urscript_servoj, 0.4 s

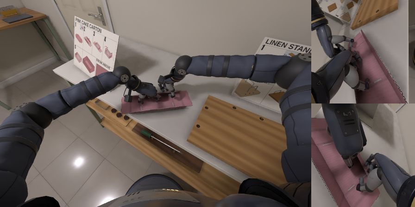R joints 91 35 -105 97 75 -55 35, 550 -98 29, -18 -11 -98, 83 52 -21, 25, tips 17 20 106, 16 77 110, 6 43 74, -10 40 66, -22 39 59. L joints 65 28 -75 91 83 -58 -30, 520 -2 9, 8 0 -100, -8 100 -1, 41, tips 14 -8 116, 15 -85 118, 6 -44 74, -10 -41 66, -22 -39 60. Torso joints 693. Base. Head -4 53. Camera 118 -5 517, 61 -4 -79, -7 -100 0
servoj([1.5952, 0.6114, -1.8319, 1.6887, 1.3115, -0.9564, 0.6190]) # right
rq_move(188) # right
set_thumb([0.017, 0.020, 0.106]) # right
set_index([0.016, 0.077, 0.110]) # right
set_middle([0.006, 0.043, 0.074]) # right
set_ring([-0.010, 0.040, 0.066]) # right
set_little([-0.022, 0.039, 0.059]) # right
servoj([1.1402, 0.4862, -1.3119, 1.5956, 1.4400, -1.0125, -0.5322]) # left
rq_move(145) # left
set_thumb([0.014, -0.008, 0.116]) # left
set_index([0.015, -0.085, 0.118]) # left
set_middle([0.006, -0.044, 0.074]) # left
set_ring([-0.010, -0.041, 0.066]) # left
set_little([-0.022, -0.039, 0.060]) # left
set_torso([0.693])
set_base([0.000, 0.000, 0.0000])
set_head([-0.0719, 0.9190])

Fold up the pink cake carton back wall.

servoj([1.6118, 0.5474, -1.8266, 1.5405, 1.4353, -0.9779, 0.4953]) # right
rq_move(191) # right
set_index([0.017, 0.075, 0.109]) # right
set_little([-0.021, 0.040, 0.060]) # right
servoj([1.1093, 0.4737, -1.3239, 1.5519, 1.4465, -0.9941, -0.5692]) # left
rq_move(185) # left
set_thumb([0.018, -0.017, 0.117]) # left
set_index([0.015, -0.084, 0.119]) # left
set_little([-0.021, -0.039, 0.060]) # left
set_torso([0.692])
set_base([0.000, 0.000, 0.0007])
